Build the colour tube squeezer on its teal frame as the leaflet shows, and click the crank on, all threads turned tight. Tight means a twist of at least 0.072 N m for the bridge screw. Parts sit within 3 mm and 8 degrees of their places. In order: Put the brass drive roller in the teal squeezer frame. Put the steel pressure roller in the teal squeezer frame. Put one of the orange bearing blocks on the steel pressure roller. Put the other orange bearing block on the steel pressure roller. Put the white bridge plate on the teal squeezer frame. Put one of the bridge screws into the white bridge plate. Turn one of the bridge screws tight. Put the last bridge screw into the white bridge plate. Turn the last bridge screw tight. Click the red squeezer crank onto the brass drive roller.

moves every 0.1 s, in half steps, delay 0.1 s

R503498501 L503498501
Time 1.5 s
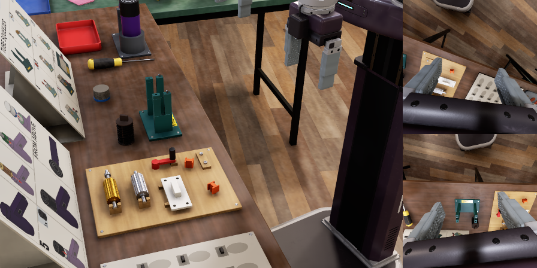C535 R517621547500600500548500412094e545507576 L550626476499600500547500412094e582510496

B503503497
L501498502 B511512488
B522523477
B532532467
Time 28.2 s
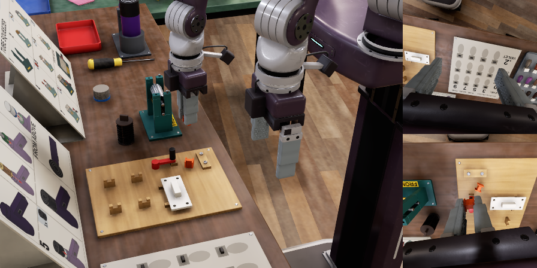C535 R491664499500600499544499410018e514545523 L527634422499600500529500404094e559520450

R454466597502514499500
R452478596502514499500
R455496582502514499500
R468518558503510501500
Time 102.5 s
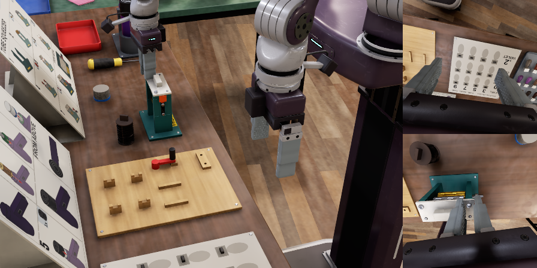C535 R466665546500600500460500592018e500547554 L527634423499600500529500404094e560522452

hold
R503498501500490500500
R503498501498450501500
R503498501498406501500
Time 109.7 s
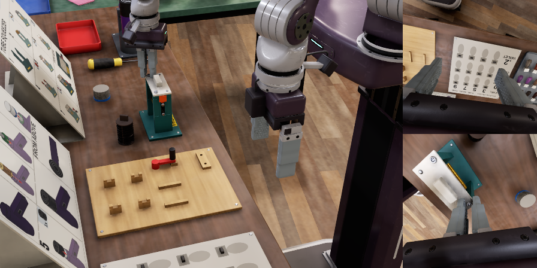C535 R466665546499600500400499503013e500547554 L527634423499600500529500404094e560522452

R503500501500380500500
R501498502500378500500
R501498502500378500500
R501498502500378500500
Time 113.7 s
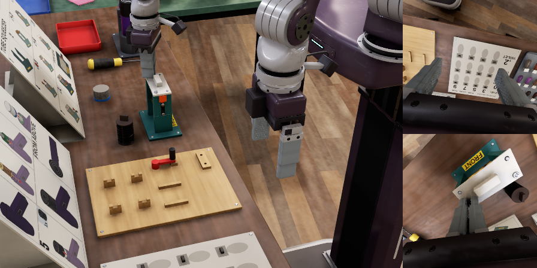C535 R466665546500600500472500404007e500547554 L527634422499600500529500404094e560522451

R499500503501622502500
R499498504501620502500
R499498504500620500500
R499498504500622500500
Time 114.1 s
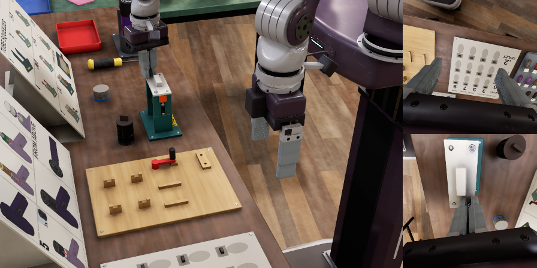C535 R466665545499600500407499462007e500547554 L527634422499600500529500404094e560522451

R499498504500620500500
R501498504501622502500
R501498504501620502500
R501498504500620500500
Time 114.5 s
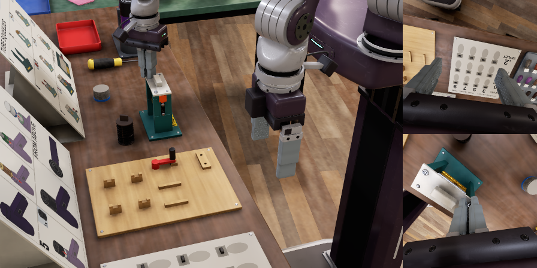C535 R466665545499600500413499549007e500547554 L527634422499600500529500404094e560522452

R501498504500612500500
R501498504500572500500
hold
hold
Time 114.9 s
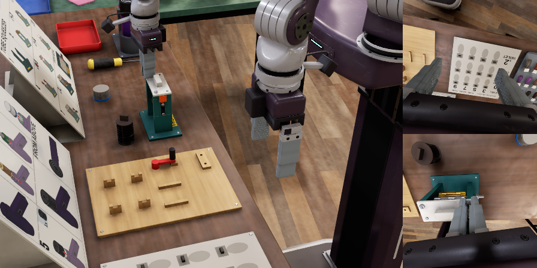C535 R466665546499600499460500592007e500547554 L527634422499600500529500404094e560522452

hold
R503498503500500500510
R503498503500500500506
hold
hold
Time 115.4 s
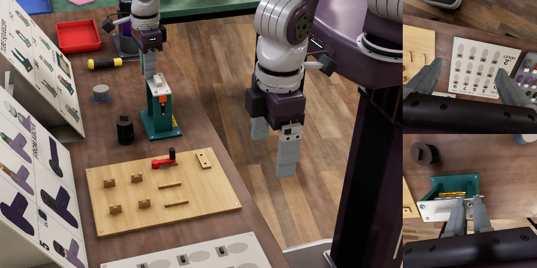C535 R466665546499600499461500592013e500547555 L527634423499600500529500404094e560522452

R500498500500472500500
R500498500500426500500
R501498502500394500500
R503500501500384500500
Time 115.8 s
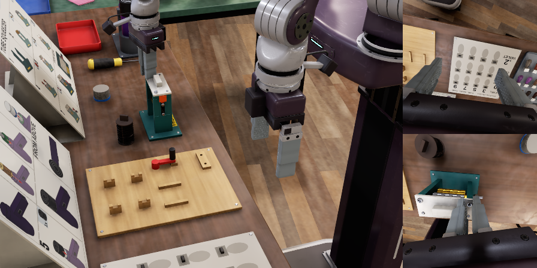C535 R466665546499600499439500579013e500547554 L527634423499600500529500404094e560522452

R503500501500380500500
R503498501500380500500
R503498501500382500500
R503498501500382500500
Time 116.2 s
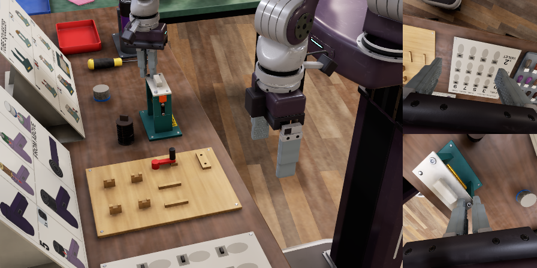C535 R466665546499600500400499505013e500547554 L527634423499600500529500404094e560522452

R501498502500382500500
R501498502500380500500
R503498501500382500500
R503500501500382500500
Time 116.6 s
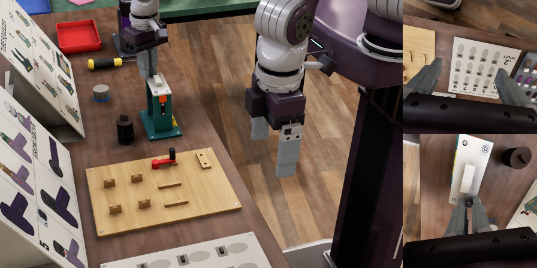C535 R466665546499600500432500426013e500547554 L527634423499600500529500404094e560522452

R503500501500382500500
R501498502500382500500
R501498502500380500500
R501498502500382500500
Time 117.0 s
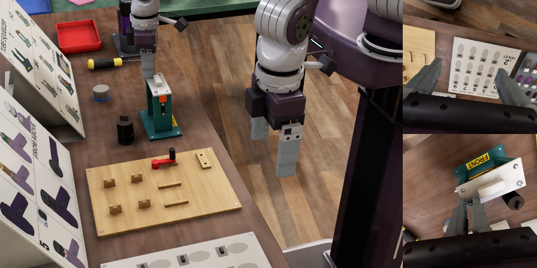C535 R466665546499600500513500401013e500547554 L527634423499600500529500404094e560522452

R503498501500382500500
R502498499500382500500
R502498499500382500500
R503498501500380500500
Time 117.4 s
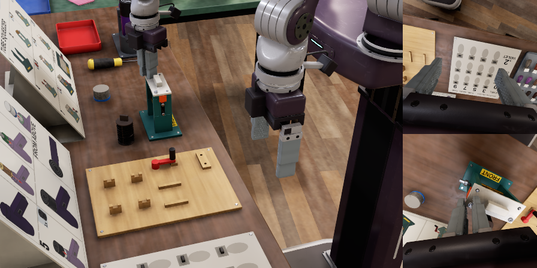C535 R466665546499600500584500446013e500547554 L527634423499600500529500404094e560522452

R503498501500382500500
R501500502500382500500
R501500502500382500500
R503498501500382500500
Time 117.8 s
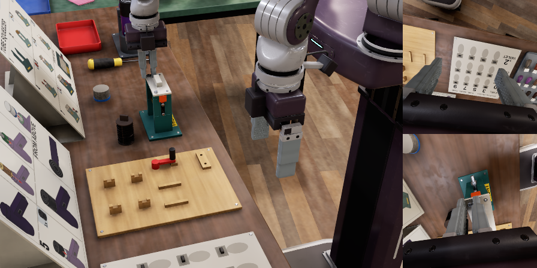C535 R466665546500600500595500531013e500547554 L527634423499600500529500404094e560522452

R503498501498380501500
R503498501498382501500
R503498501501408502487
R503498501501456502500
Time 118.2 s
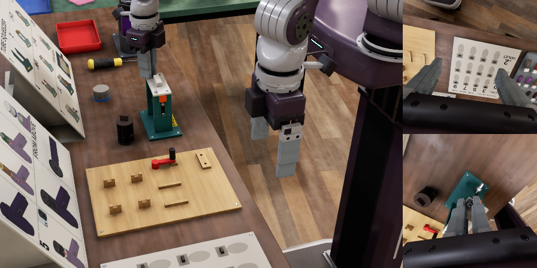C535 R466665546500600500537501593013e500547555 L527634423499600500529500404094e560522452

R503498501500488500500
hold
R503498501500526500500
R503498501500574500500
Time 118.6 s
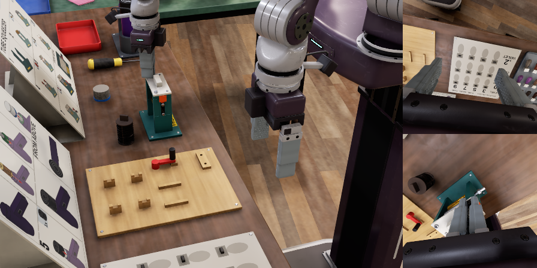C535 R466665546499600500518500598007e501547554 L527634423499600500529500404094e560522452

R503498501500606500500
R503498501500616500500
R503498501500616500500
R501498502500620500500
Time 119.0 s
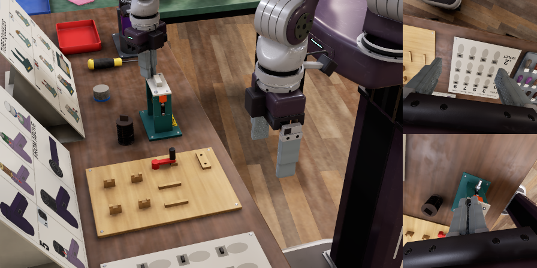C535 R466665546499600500575501566007e501547554 L527634423499600500529500404094e560522452

R501498502500620500500
R501498502500618500500
R501498502498618501500
R501498502498616501500
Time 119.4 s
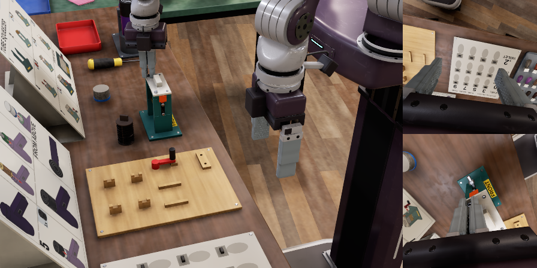C535 R466665546499600500599501483007e500547554 L527634422499600500529500404094e560522452

R501498502500618500500
R501498502500618500500
R501498502500618500500
R501498502500618500500
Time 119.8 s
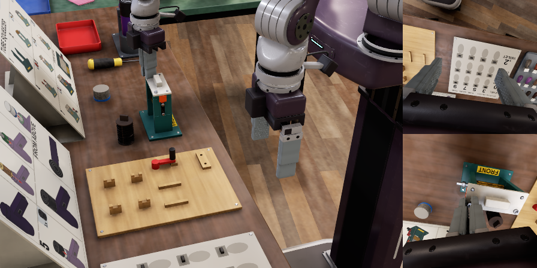C535 R466665546499600500551500414007e501547554 L527634422499600500529500404094e560522452

R499498503500618500500
R501498502500620500500
R501498502500618500500
R501498502500618500500
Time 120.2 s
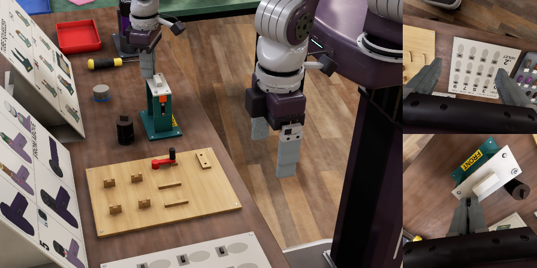C535 R466665546500600500467500406007e500547554 L527634422499600500529500404094e560522452

R503498501501618502500
R503498501501618502500
R503498501498618501500
R501498502498620501500
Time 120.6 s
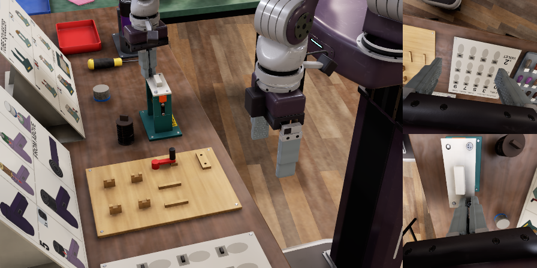C535 R466665546499600500406499465008e500547554 L527634423499600500529500404094e560522452

R501498502500620500500
R500498500500620500500
R500498500500618500500
R500498500501618502500
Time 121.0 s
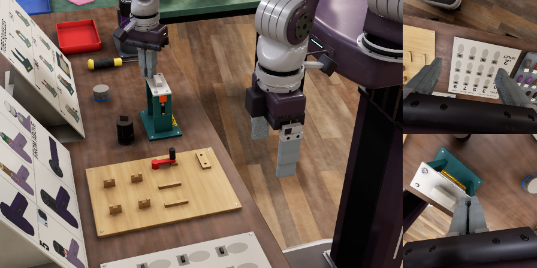C535 R466665546500600500413500550007e500547555 L527634423499600500529500404094e560522452

R501498502501592502500
R501498502500546500500
hold
hold
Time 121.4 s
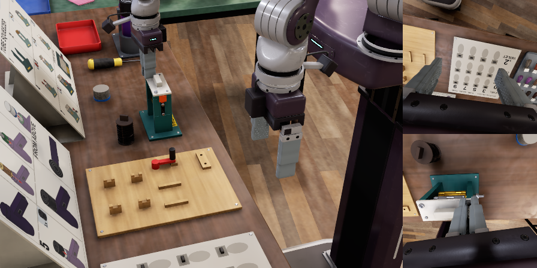C535 R466665546499600500460500592008e500547554 L527634422499600500529500404094e560522452

R501498502501500502510
R501498502500500500505
hold
hold
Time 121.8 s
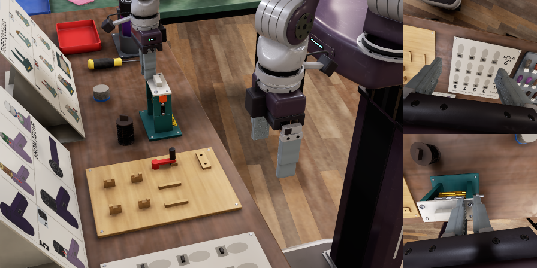C535 R466665546499600500461500592013e500547554 L527634422499600500529500404094e560522452

R503496501
R503476501
R503456501
R503452501
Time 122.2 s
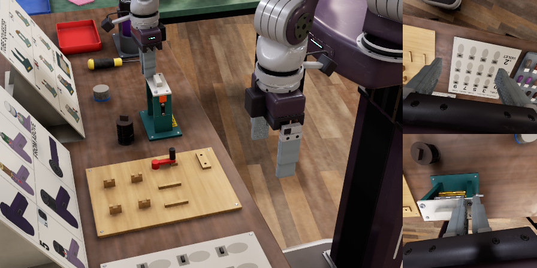C535 R466663546500600500461500592013e501546555 L527634423499600500529500404094e560522452

R503460501
R501476502
hold
hold
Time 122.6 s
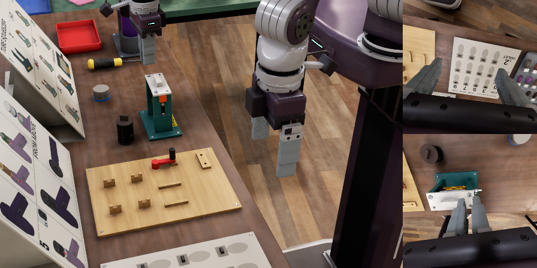C535 R466655546499600500461500592013e505540555 L527634423499600500529500404094e560522452

hold
hold
hold
hold
R504498499
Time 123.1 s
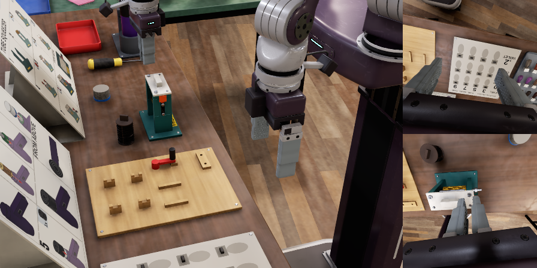C535 R466655546500600500461500592013e505540555 L527634423499600500529500404094e560522452

hold
R503498501
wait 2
B503503500
B513511500
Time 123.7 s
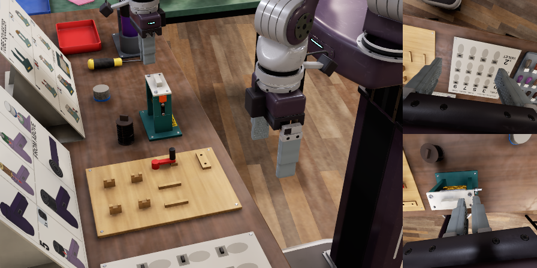C535 R466655546500600500461500592013e505540555 L527634423499600500529500404094e560522452

B525521499
B531527499
B531527499
B524521499
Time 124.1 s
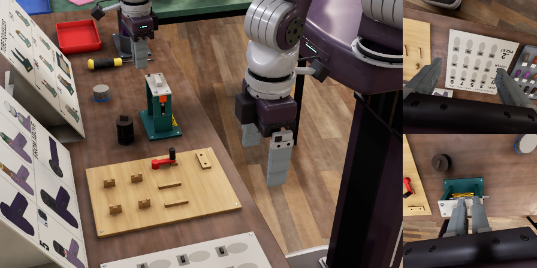C535 R461655537499600499461500592013e499540546 L521633414499600500528500404094e553522442

B512511500
hold
hold
hold
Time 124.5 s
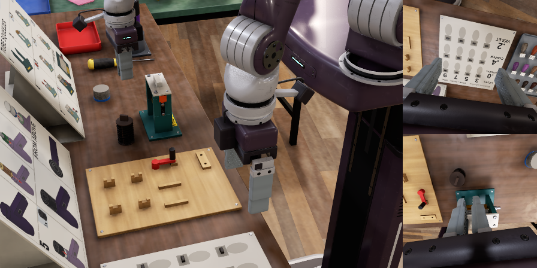C535 R455655528500600500461500592013e494539539 L516634405499600500529501404094e550521435

hold
hold
hold
hold
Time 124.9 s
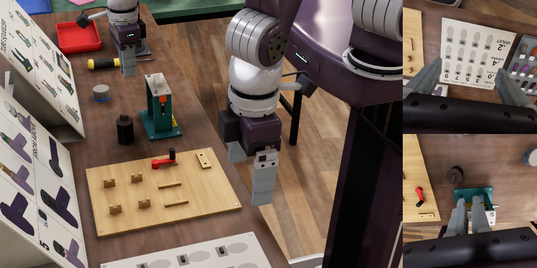C535 R456655529500600500461500592013e494540539 L516634406499600500528500404094e549522435

hold
hold
R503496501499476498519
R501494496499448496500
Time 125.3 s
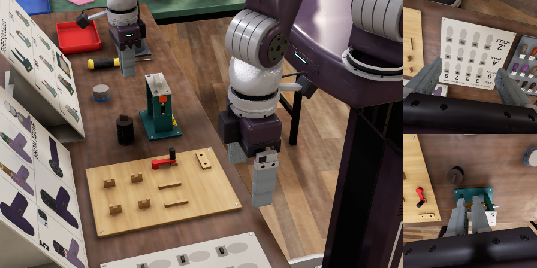C535 R456655530500600500461500592013e494540539 L517634406499600500529500404094e549522435

R500494489498422494500
R503494486495404493500
R504496482492396494500
R504498475490394495500
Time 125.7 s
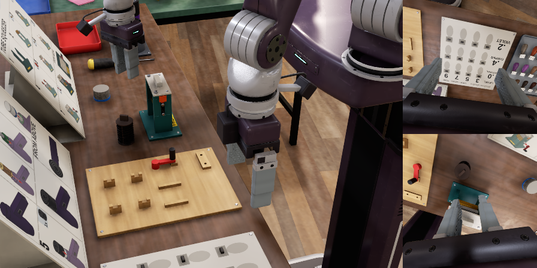C535 R456654527504600499420503560032e494540538 L516634406499600500528500404094e549522435

R504498471490394495500
R506500468488394496500
R506504470486392497500
R508506469486390497500
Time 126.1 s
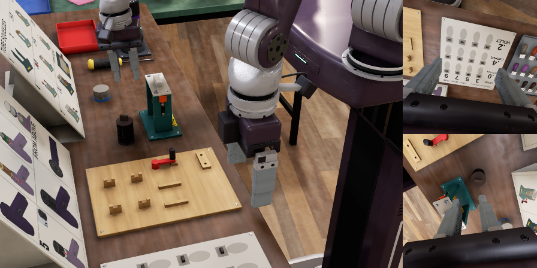C535 R457654521509600497402508485032e493542535 L517634406499600500528500404094e549522435

R508508469486392497500
R510508469483392495500
R510510469482390496500
R511514471480390499500
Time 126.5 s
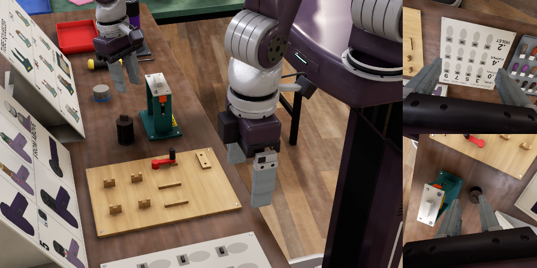C535 R458655514514599497444505417032e492545531 L517634406499600500528500404094e549522435

R511514471480390499500
R511516471480390497500
R511518473480390497500
R513520472478390497500
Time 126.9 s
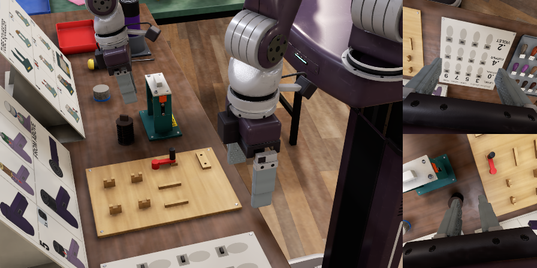C535 R460659508519598497522493403032e490549527 L517634406499600500528500404094e549522435

R511520473476392498500
R511522473475392496500
R511522473475390496500
R512522474475392496500
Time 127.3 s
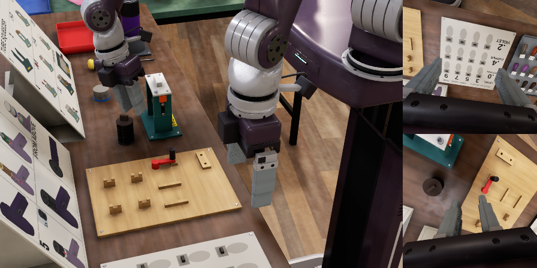C535 R462664501524597499585479452032e489555522 L517634406499600500528500404094e549522435

R510524475473390497500
R510526475471390497500
R512526474471392496500
R515528476472392493500
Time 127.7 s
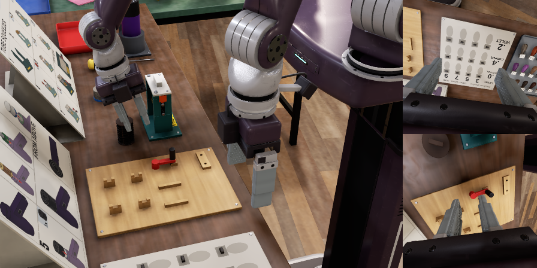C535 R465669495527596502591474532032e489562517 L517634406499600500528500404094e549522435

R513532478471394491500
R517536481471392489500
R519538487471394489500
R520538491470398487500e496542482
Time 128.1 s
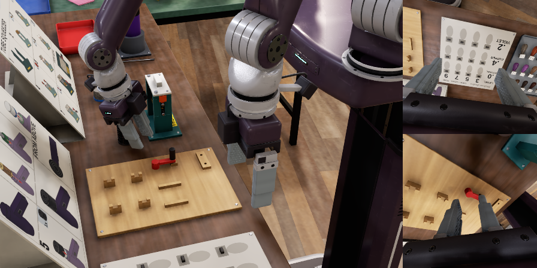C535 R468676490531595506536483592032e489570512 L517634406499600500528500404094e549522435

R518532496476418487500e495534485
R513524502484444491500
R508512504490470495500
R503502503
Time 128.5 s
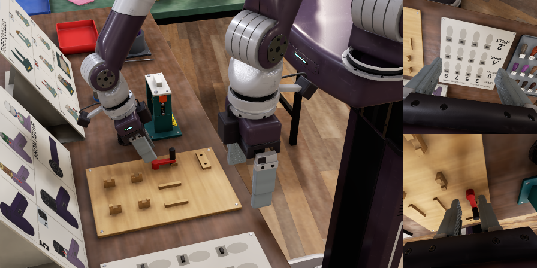C535 R471684489535593510476498597032e488578509 L517634406499600500528500404094e549521435

hold
hold
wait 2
R499498503
hold
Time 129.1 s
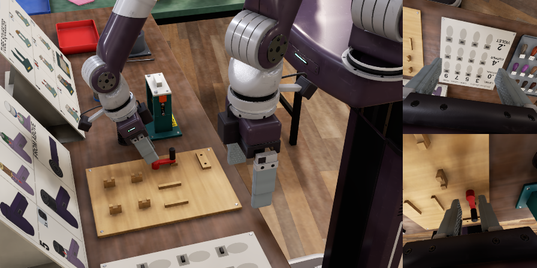C535 R471684489535593510472500596032e488578509 L517634406499600500528500404094e549522435

hold
hold
R506516504
R511532507
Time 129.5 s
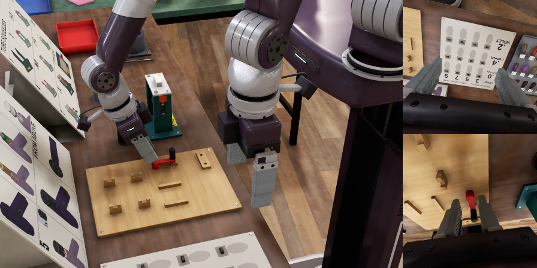C535 R471684489535593510472500596032e488578509 L517634406499600500528500404094e549522435

R513534506
R510526505
R508516504
hold
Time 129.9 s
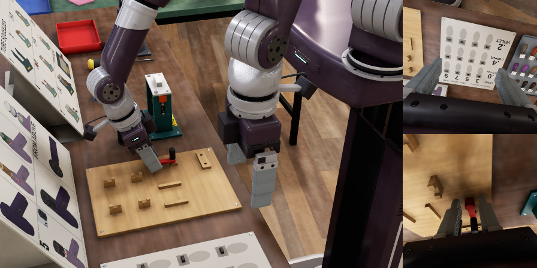C535 R473691490535593510472500596032e488583509 L517634406499600500528500404094e549522435

hold
hold
R501498504500500500468
hold
hold
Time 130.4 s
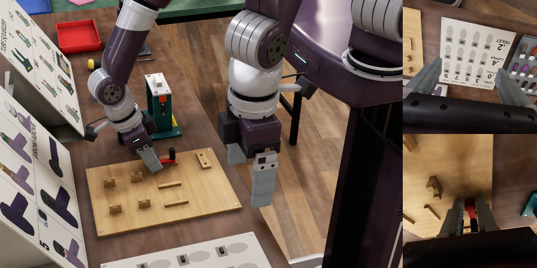C535 R473692490535593510472500596017e488584509 L517634406499600500528500404094e549522435

hold
R503488501
R503472501
R498454505502492506500
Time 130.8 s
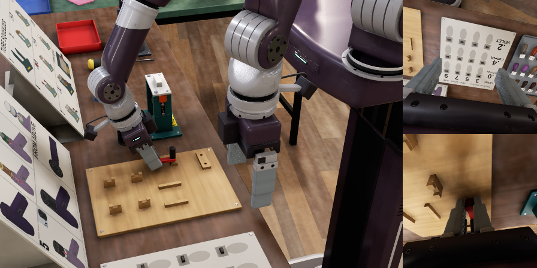C535 R473690490535593510472500596017e488583509 L517634406499600500528500404094e549522435

R488440513508480516500
R470428530512466528500
R447420549512452540500
R429420562508448546500
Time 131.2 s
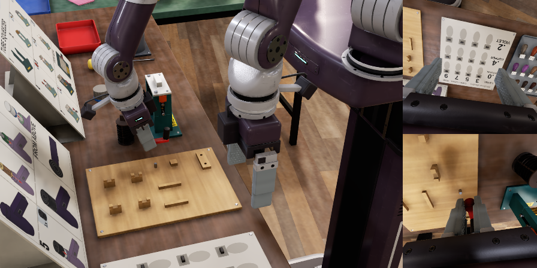C535 R468677494518596519456490589017e491570508 L517634406499600500528500404094e549522435

R418428568501452544500
R419440576491460539500
R429452585481468535500
R442468593467480531500
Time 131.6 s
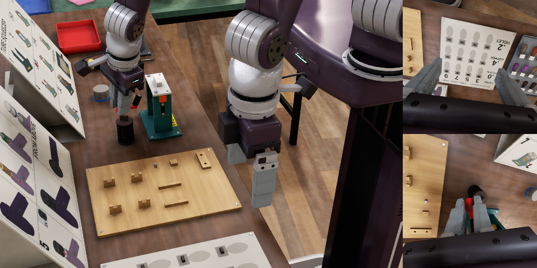C535 R451663508481597516435476572017e496552517 L517634406499600500528500404094e549522435

R459486598448494527500
R470496600439500526500e490498631 Le500498500
R475500602440498528500e503528639 Le498498501
R488506598446484528500
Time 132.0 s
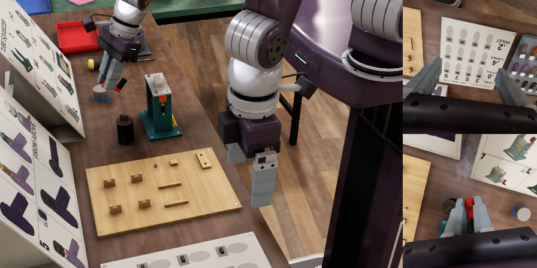C535 R442661529462590479434490575017e494545541 L517634406499600500528500404094e549521435

R499510592454466527500
R514516586460452525500
R527520582464444524500
R543522574465438521500
